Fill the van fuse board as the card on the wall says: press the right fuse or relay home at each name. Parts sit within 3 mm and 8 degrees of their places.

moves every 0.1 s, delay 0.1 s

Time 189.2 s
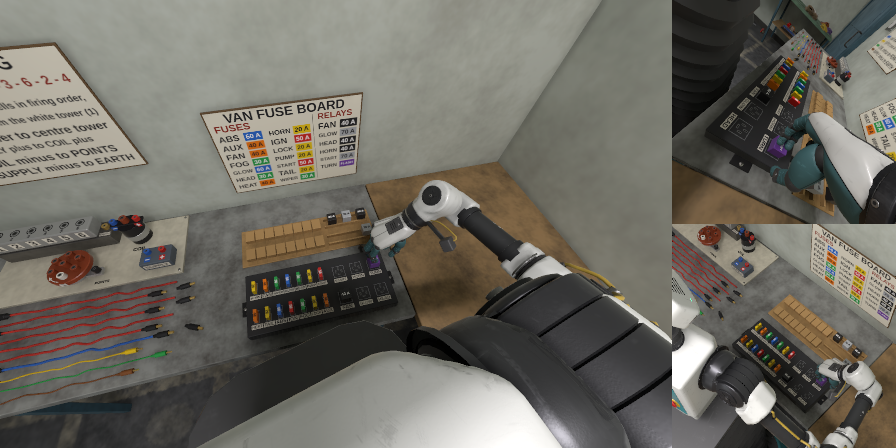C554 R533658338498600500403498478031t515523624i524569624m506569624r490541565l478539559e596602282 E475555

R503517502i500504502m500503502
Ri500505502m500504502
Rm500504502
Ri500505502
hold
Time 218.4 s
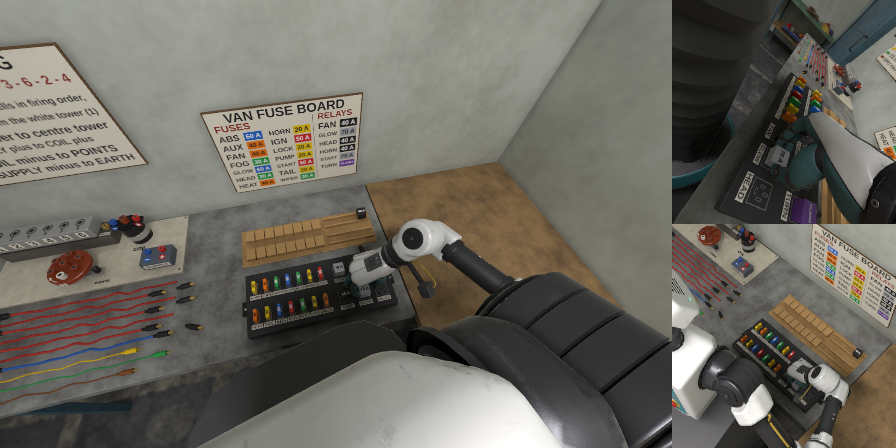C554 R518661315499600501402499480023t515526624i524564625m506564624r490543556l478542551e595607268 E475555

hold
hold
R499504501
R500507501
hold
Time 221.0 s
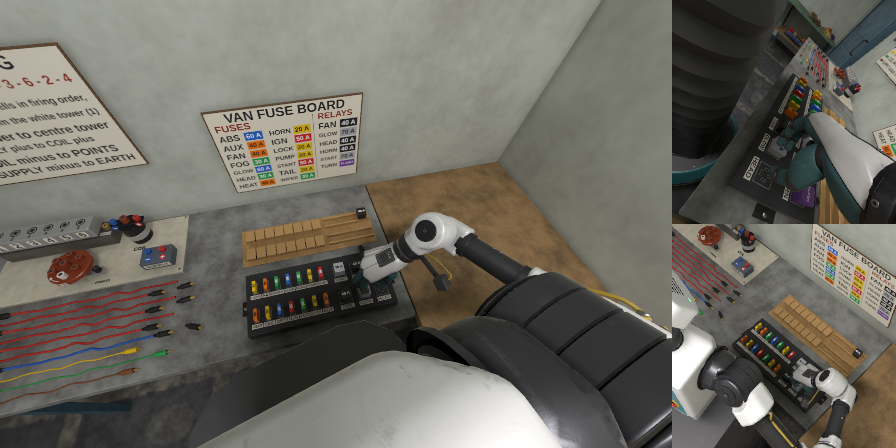C554 R525659317497600499403497477033t515522624i524569625m506570624r490541565l478539559e601601272 E475555

R503513502i500504501
Rm501503502
Ri500505502m501503502
hold
R501505503m501504502
R499491505i500506502m500504502
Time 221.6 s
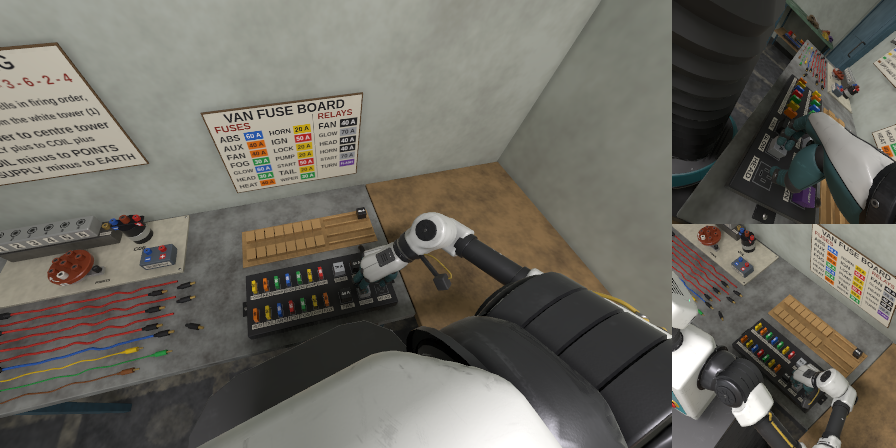C554 R525659317496600499403496477033t515522624i524570625m506570624r490540566l478539559e601601272 E475555

R496486517m500503502
R493488535i499500500m500500501
R493495550i500497499m500498499
R494499556l500500501
R495500557
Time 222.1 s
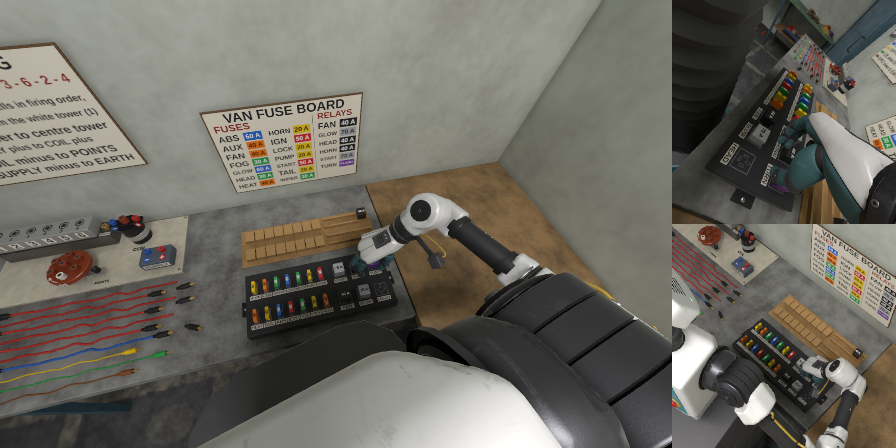C554 R523656329499600500403499477036t515522624i523574626m507573626r490540566l478539559e594605279 E475555

R495500557501500499500i500499500
R495500557
R495500557
R495500555
R496500554
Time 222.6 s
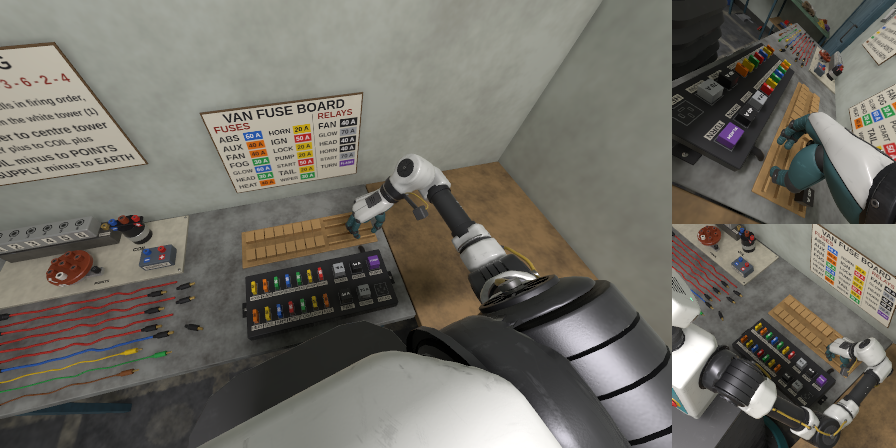C554 R521657362500600500403500477035t515522624i524571625m507572625r490540566l478539560e569610302 E475555

R496502546
R497505537
R498508523
R499509510
R500507501
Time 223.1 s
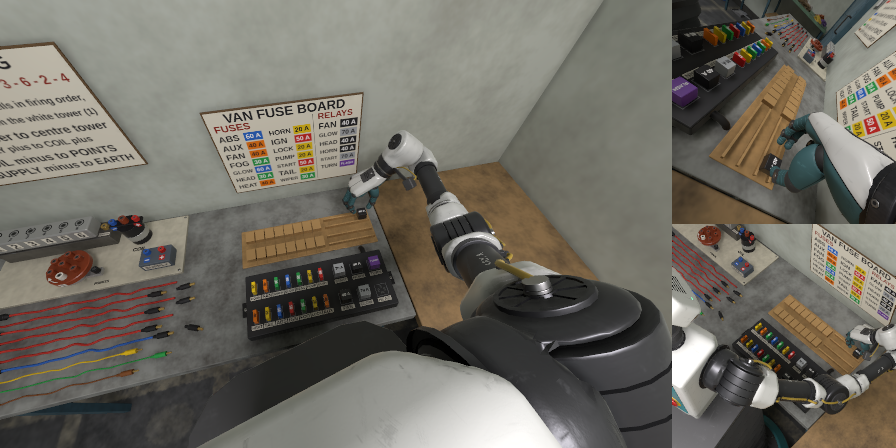C555 R520660381500600499403500477035t515522624i524571625m507572625r490540566l478539560e557602316 E475555

hold
hold
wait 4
R500498498
hold
R500498498
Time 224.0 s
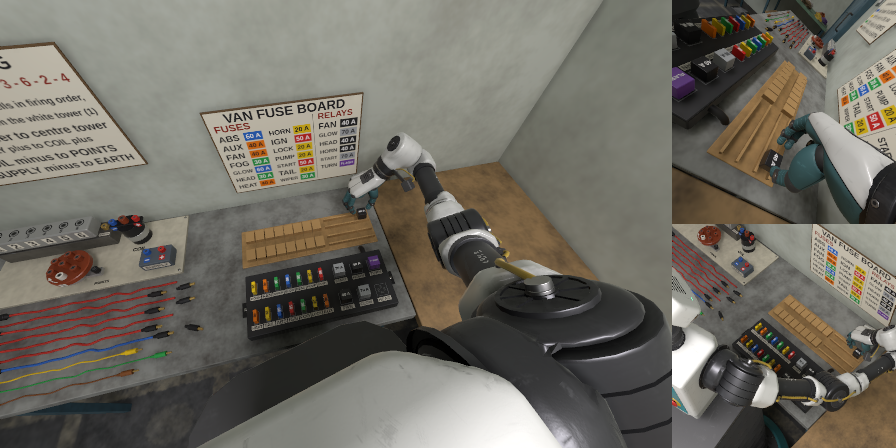C555 R520661381500600500403500477035t515522624i524571625m507572625r490540566l478539560e557603316 E475555

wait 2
R501503499
R502508499
R502509498
R501507498
R500504498500499500500
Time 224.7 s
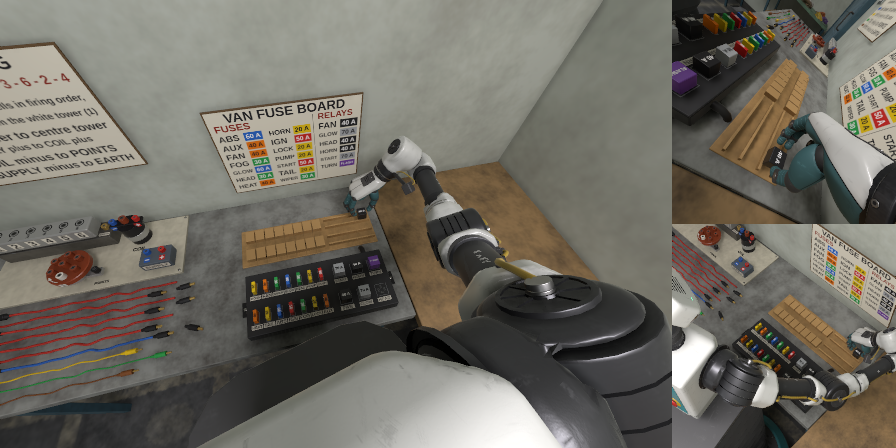C555 R521665381500600500403500477035t515522624i524571625m507572625r490540566l478539560e557603316 E475555

hold
R499498499
hold
hold
Rt500504500i500495500m500495500
hold
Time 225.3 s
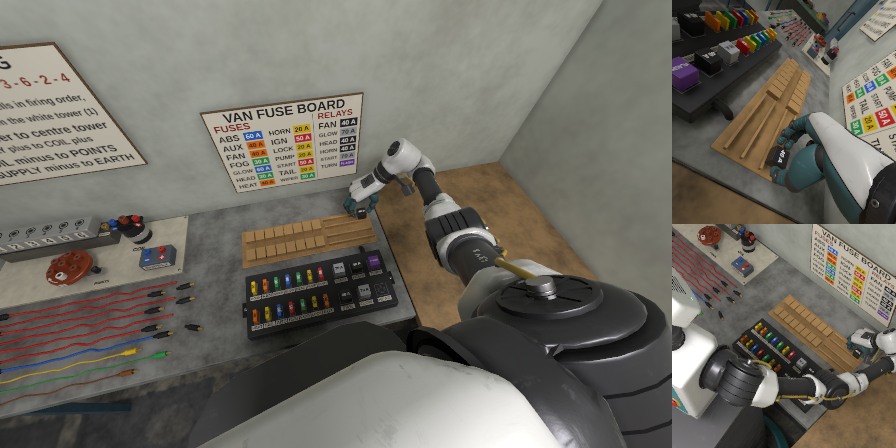C555 R521666381500600500403500476033t515523624i524570625m507571625r490540566l478539560e556602316 E475555

Ri500495500m500495500
Rt500503500i500495500m500495500
Rt500498500i500494500m500495500
Rt500502500i500498500m500499500
Rt501511498i499497499m499497499r500500498l501500498
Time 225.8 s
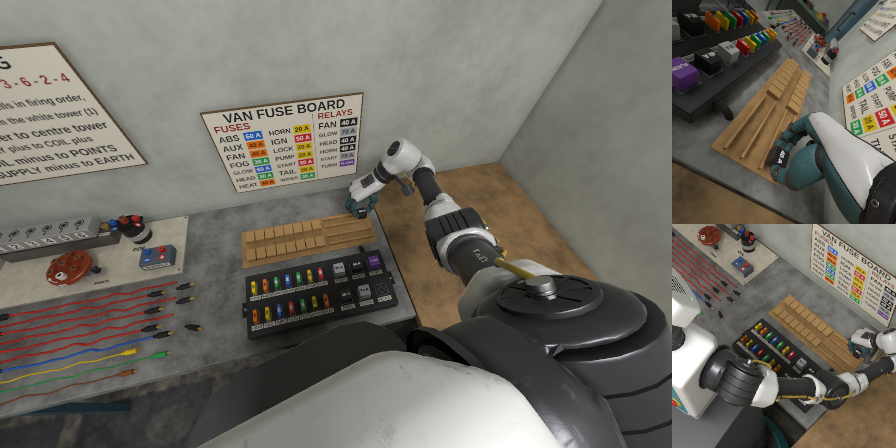C555 R521666381500600500403500476026t515523624i524564626m507564626r490540566l478539560e556602316 E475555

Rt502519495i499495497m499495497r500500497
R500494499t502519494i499492497m499493496r500500497l501500497
R500485499t501519495i499490497m500491496r500500497
R500473495t501517495i498489497r500500497l501500497
R501463489r500500497
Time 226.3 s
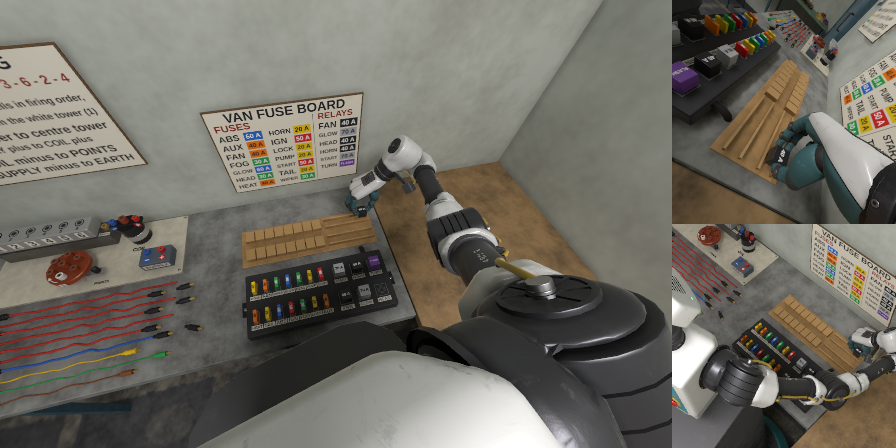C555 R521661381500600500403500477023t515527624i524565625m506565625r490540561l479539556e558603315 E475555

R503465477r500500497l500500498
R506478460r500501497l500500498
R508491446
R508496442r500501498l500501498
R508498442
